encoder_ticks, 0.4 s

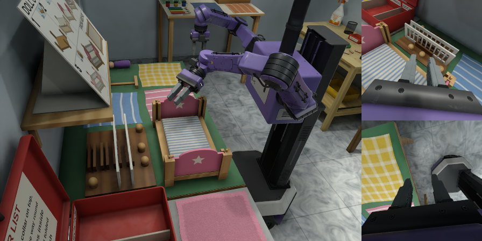R joints 115 92 90 127 -19 -143 -1, 350 -370 122, 0 0 -100, -100 -9 0, 43. L joints 141 24 55 114 36 111 81, 548 175 192, 69 55 -47, 63 -78 1, 26. Torso joints 543. Base. Camera 662 1028 793, -13 -76 -63, -99 13 5
3360,3098,3071,3495,1837,418,2038,43,3653,2322,2669,3343,2460,3317,2972,26,543,0,0,2048

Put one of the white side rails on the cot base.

3360,3098,3071,3495,1836,418,2038,43,3637,2264,2619,3212,2514,3427,2959,26,543,0,0,2048
